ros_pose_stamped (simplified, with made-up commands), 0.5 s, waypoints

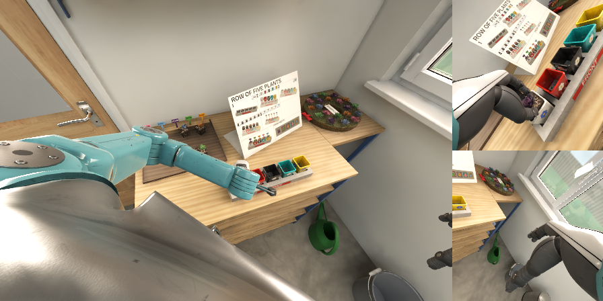R 370 -291 293, 0 0 -100, 95 -31 0, 96, tips 15 -12 123, 21 106 124, 4 106 125. L 376 153 89, 1 4 -100, -85 -52 -3, 15, tips 15 -29 124, 21 -62 125, 4 -55 125. Base. Head 32 52. Camera 90 40 655, 53 33 -78, 53 -85 0
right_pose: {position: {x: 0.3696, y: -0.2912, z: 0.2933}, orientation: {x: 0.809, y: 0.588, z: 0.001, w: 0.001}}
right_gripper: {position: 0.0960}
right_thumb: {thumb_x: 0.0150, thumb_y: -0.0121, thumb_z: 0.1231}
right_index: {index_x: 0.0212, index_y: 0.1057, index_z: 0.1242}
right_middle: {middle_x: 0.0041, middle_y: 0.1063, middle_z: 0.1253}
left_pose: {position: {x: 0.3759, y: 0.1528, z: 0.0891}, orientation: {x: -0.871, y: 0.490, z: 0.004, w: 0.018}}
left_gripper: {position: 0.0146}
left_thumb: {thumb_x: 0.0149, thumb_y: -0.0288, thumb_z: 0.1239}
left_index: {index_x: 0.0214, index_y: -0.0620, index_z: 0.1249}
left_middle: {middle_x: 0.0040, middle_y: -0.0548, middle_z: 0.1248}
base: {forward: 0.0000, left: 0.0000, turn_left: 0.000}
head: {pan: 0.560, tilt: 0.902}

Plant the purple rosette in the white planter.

right_pose: {position: {x: 0.3695, y: -0.2910, z: 0.2932}, orientation: {x: 0.809, y: 0.588, z: 0.001, w: 0.001}}
right_thumb: {thumb_x: 0.0150, thumb_y: -0.0120, thumb_z: 0.1231}
right_index: {index_x: 0.0212, index_y: 0.1056, index_z: 0.1243}
left_pose: {position: {x: 0.3759, y: 0.1531, z: 0.0889}, orientation: {x: -0.871, y: 0.491, z: 0.004, w: 0.018}}
left_gripper: {position: 0.0170}
left_thumb: {thumb_x: 0.0148, thumb_y: -0.0270, thumb_z: 0.1240}
left_index: {index_x: 0.0215, index_y: -0.0637, index_z: 0.1250}
left_middle: {middle_x: 0.0040, middle_y: -0.0563, middle_z: 0.1248}
base: {forward: -0.0001, left: 0.0000, turn_left: 0.000}
